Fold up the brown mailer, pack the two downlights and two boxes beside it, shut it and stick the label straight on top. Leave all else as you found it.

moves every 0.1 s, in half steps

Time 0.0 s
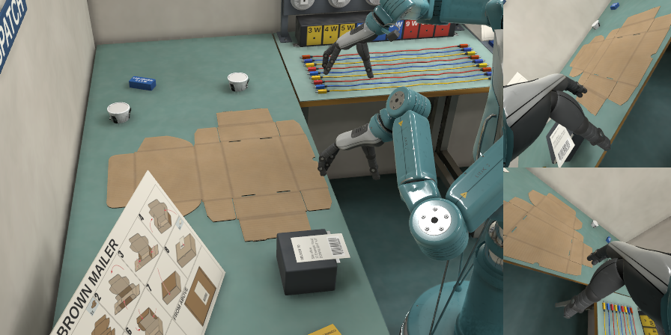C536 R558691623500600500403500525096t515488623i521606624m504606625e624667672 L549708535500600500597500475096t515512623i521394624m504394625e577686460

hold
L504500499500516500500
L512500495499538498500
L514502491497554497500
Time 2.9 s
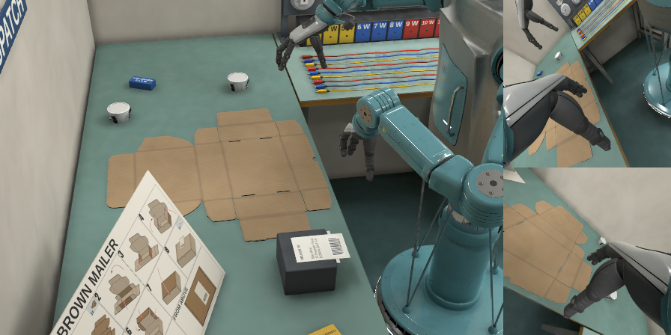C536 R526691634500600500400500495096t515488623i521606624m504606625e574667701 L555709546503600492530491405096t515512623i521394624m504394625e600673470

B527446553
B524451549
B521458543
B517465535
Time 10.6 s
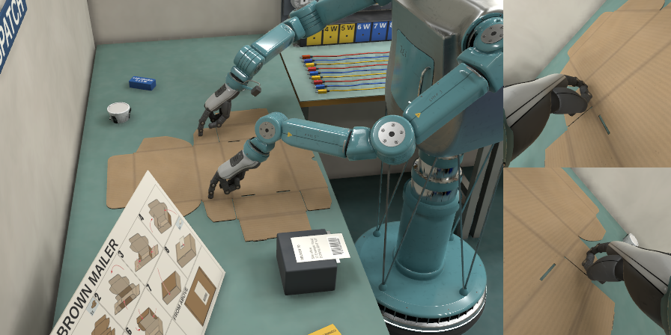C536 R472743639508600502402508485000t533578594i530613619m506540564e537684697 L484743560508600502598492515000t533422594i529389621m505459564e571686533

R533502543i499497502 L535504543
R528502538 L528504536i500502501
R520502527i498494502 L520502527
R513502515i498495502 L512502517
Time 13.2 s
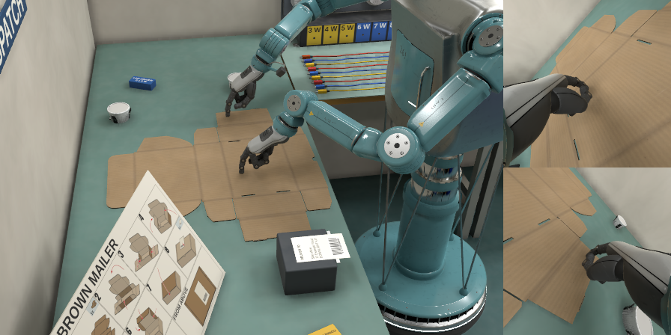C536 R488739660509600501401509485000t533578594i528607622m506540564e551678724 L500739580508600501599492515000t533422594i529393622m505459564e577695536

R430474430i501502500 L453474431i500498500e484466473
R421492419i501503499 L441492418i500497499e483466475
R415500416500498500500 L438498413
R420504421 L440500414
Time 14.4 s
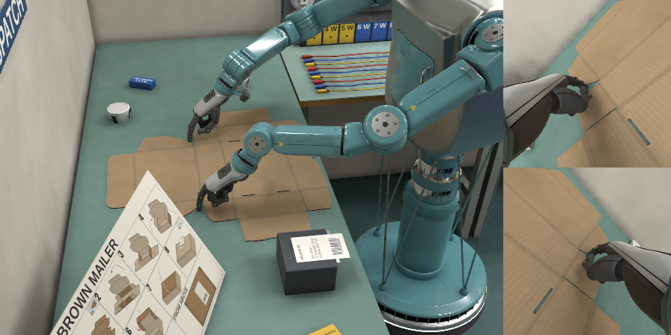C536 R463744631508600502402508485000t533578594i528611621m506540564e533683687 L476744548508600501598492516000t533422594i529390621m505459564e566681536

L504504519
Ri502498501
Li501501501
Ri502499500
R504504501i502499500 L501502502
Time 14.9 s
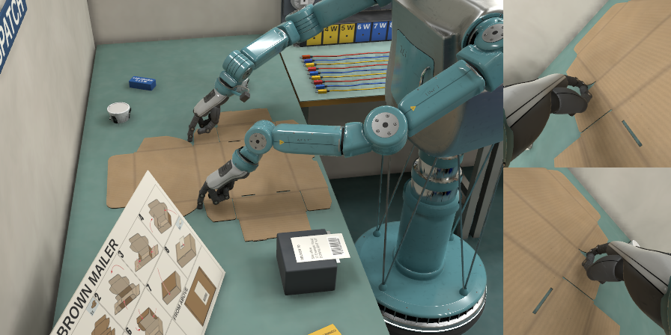C536 R463743631508600501401508485000t533578594i528611621m506540564e533683687 L476744549508600501598492516000t533422594i528389621m505459564e567682537

R507504504i502498500 L505504505i501502501
R512504511 L511504513
R518504521i501497501 L517502523i502502501
R523502532 L524502530i502503501
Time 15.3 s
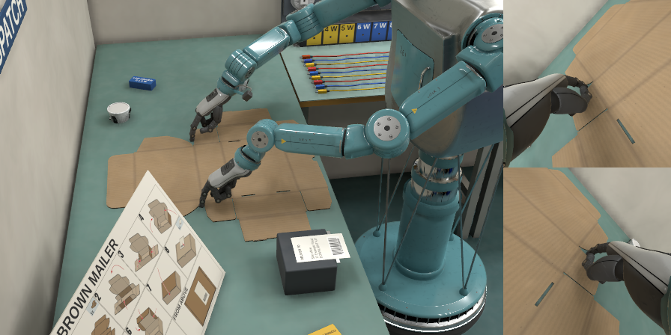C536 R465744633508600501402508484000t533578594i531612620m506540564e534684690 L478744552508600501598492516000t533422594i529388621m505459564e568684535

R530502538i499496502 L530504538
R533502541 L533504541i501504501
R533504543i498496502 L535504543
R531504540i498496502 L533502541e512512493
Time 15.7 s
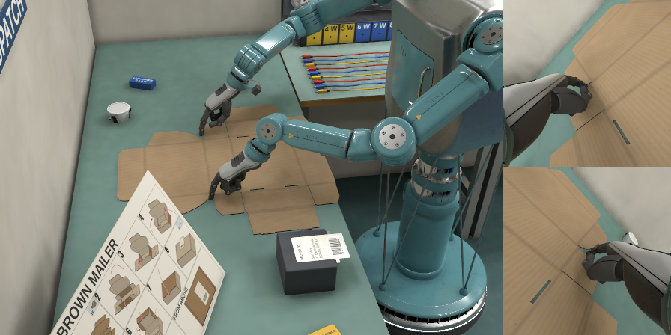C536 R472744641508600501402508484000t533578594i531611621m506540564e538684701 L484744559508600501598492516000t533422594i529388621m505459564e572688534

R528504538i497496502 L530502538i501505501
R524502530 L524502530
R517504523 L517502523i501505502
R511504515i498497501 L511504513i501505502
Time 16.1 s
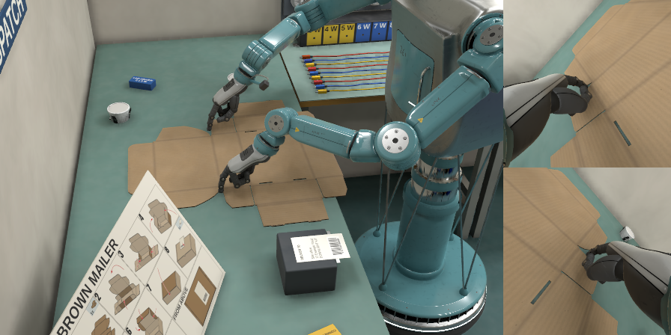C536 R477744647508600501402508484000t533578594i529611622m506540564e542684708 L489744566508600501598492516000t533422594i529390621m505459564e574690533

hold
Li501505502
Ri499496501 L501504502
hold
R504496499503492497500 L506490501498510500500
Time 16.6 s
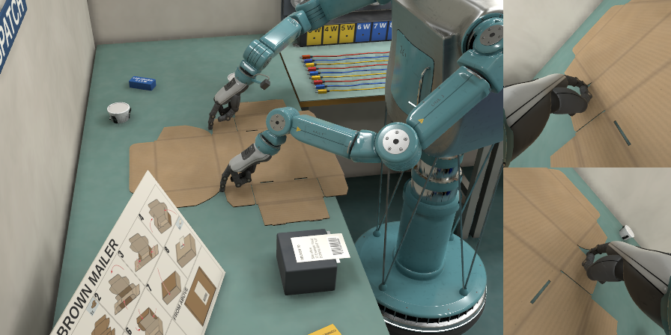C536 R477743648508600501402508484000t533578594i529610621m506540564e542684709 L490743566508600501599492515000t533422594i529390621m505459564e574690533

R514474493506470493500i499496501 L517460496493532504500
R527462482506452491500i499496501 L534442496487548511500
R537470468506444491500i500499500 L559458504486556515500i499498499
R541486456507442489500i501502499 L579488515487558513500i499497499
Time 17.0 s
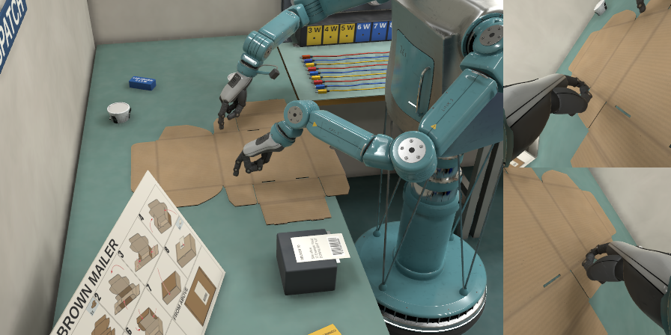C536 R484738643512599510414515452000t533578594i528607622m506540564e541680710 L499735566497600491598501481000t533422594i529393622m505459564e580689522

R540494452507440489500i501503499e480486481 L584502520487556513500i499497499e554498439
R539494450506442491500e477486474 L581504521487556513500
R537494447506442491500 L579502523487556513500
R541494442506444491500 L576502526487558513500
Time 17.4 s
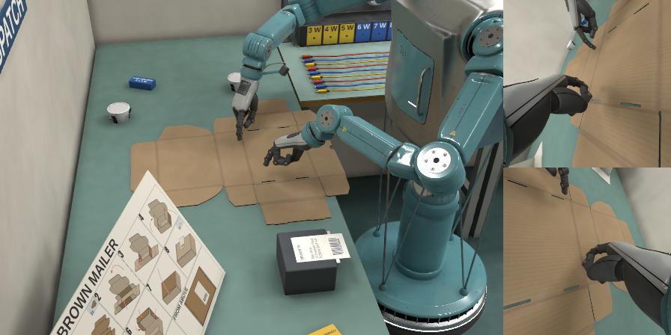C536 R492736632512597520444524421000t533578594i528609621m506540564e536677705 L516735571481597485581507442000t533422594i529391622m505459564e591689510

R546496435506454491500i500501500 L574502528487558513500i500499500
R554498431506466493500 L571500529487556513500
R562500429 L568498533487556513500
R558504440500496500500 L568498535487556513500
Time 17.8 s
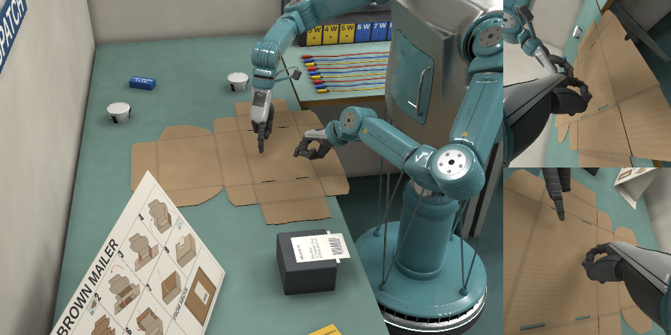C536 R504736618511596526462528412000t533578594i529610621m506540564e533679695 L531735578465593486549506413000t533422594i529390622m505459564e597686503

R532518469 L567496539487556513500
R510526492 L570496541488550514500
R501522504 L581498548492534508500
R501514506 L587506548495518503500
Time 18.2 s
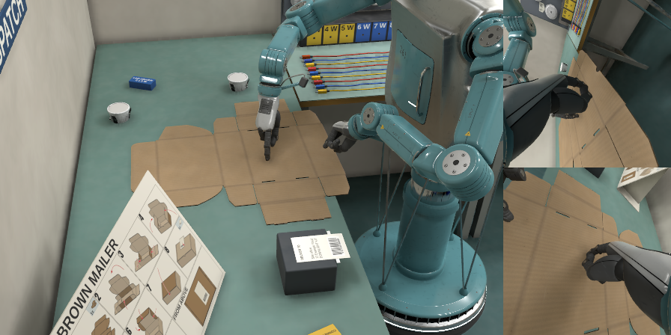C536 R507740615511596525462527412000t533578594i529610621m506540564e534682692 L547734587454588492520502402000t533422594i529390622m505459564e600685501

R502514509 L577524541500508502500
R502518509 L555536528500502500500e523532514
Ri500499501 L527524515
Ri500498501
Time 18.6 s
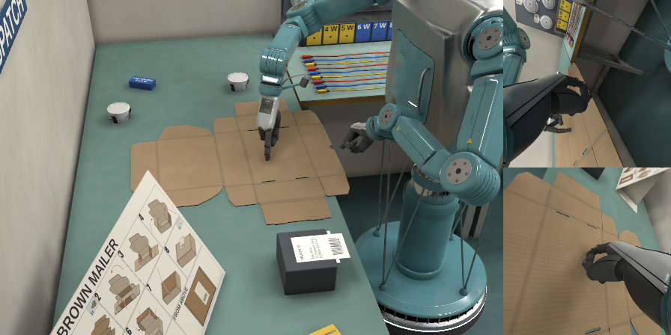C536 R507740616510597523461525411000t533578594i529611621m506540564e535682694 L557739592453588493518501402000t533422594i529390622m505459564e605691504

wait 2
Ri500498501
hold
Ri500497501 L497500497
hold
